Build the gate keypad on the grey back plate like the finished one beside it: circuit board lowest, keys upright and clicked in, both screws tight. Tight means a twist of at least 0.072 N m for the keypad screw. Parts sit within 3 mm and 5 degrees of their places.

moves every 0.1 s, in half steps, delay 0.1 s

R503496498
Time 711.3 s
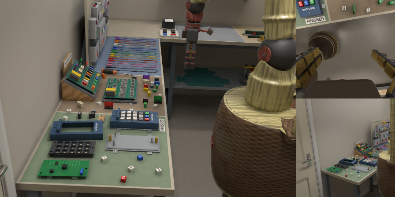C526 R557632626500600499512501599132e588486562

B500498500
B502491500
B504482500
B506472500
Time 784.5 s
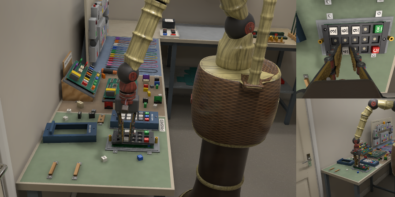C526 R488681539500600500600500499024e532519564

R506458515500494500500
R517458547501482502500
R532478585502468499500
R539492610500456500500
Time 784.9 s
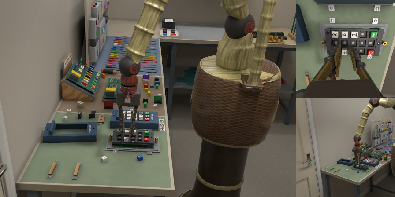C526 R490675544500600500600500507024e534514568

R539494620500450500500
R542498623502448499500
R542496623502446499500
R542498623503448500500
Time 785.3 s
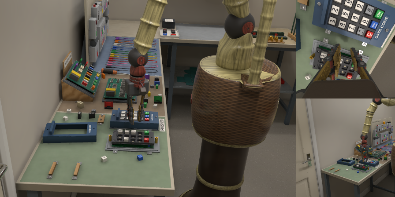C526 R497675568500600499592500540027e535509580

R542498623503448500500
R544498623503448500500
R542496623502448499500
R543496624502448499500
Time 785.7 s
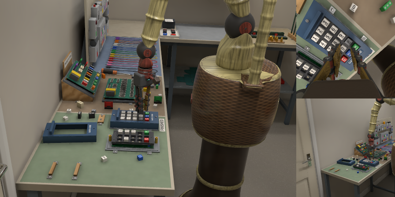C526 R505675592499600499571501570027e536506595

R542498623503448500500
R543498624503446500500
R543498624503446500500
R541498626502448499500
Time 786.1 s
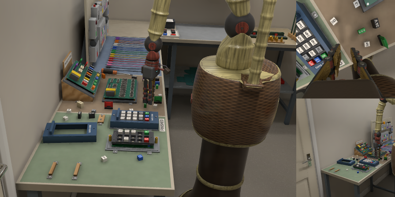C526 R513675616499600499542501591027e538504612

R543498624502448499500
R540496624503448500500
R540496621503450500500
R538498611504454499500
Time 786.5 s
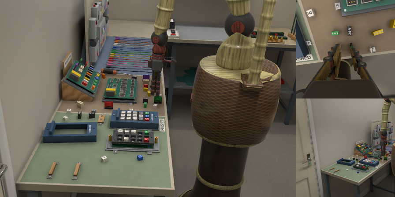C526 R520675641499600499507501600027e543504630

R533500597503460498500
R525510576503468498500
R518518556502476499500
R511524532503486500500
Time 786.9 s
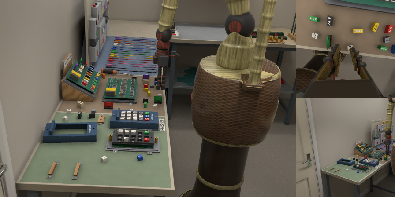C526 R526676658500600499482501598027e548505644

R505524514
R501516502
hold
hold
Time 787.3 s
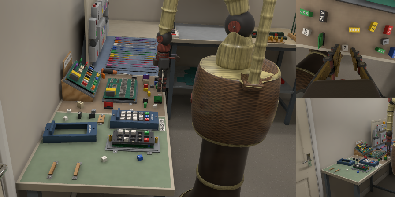C526 R527680662500600500478500597027e546509648

R503496498500500500500
hold
hold
hold
hold
